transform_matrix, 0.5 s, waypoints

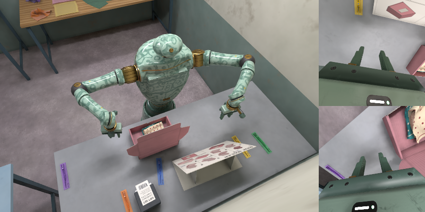R 396 -429 984, 0 -2 -100, 25 97 -1, 39. L 496 275 990, 0 0 -100, -2 -100 0, 45. Base. Camera 929 -337 2039, -52 19 -84, 33 94 1
right matrix: -0.968 0.253 0.001 0.396 0.253 0.967 -0.015 -0.429 -0.005 -0.014 -1.000 0.984; gripper: 0.039
left matrix: 1.000 -0.018 0.002 0.496 -0.018 -1.000 -0.004 0.275 0.002 0.004 -1.000 0.990; gripper: 0.045
base: 0.000 0.000 0.000

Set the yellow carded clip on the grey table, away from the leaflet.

right matrix: -0.970 0.242 0.004 0.396 0.242 0.970 -0.013 -0.430 -0.007 -0.012 -1.000 0.983; gripper: 0.038
left matrix: 1.000 -0.018 0.002 0.496 -0.018 -1.000 -0.003 0.274 0.002 0.003 -1.000 0.991
base: 0.009 0.016 -0.005
